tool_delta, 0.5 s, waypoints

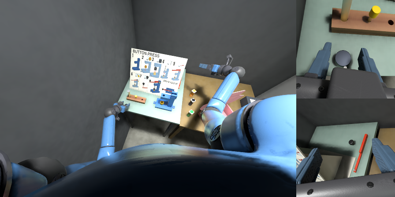R 451 554 620, -38 49 78, 90 38 20, 94. L -201 801 420, 28 67 69, 93 0 -38, 53. Base. Camera 859, 0 86 51, 100 0 0

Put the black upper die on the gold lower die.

R500500500 L471500525
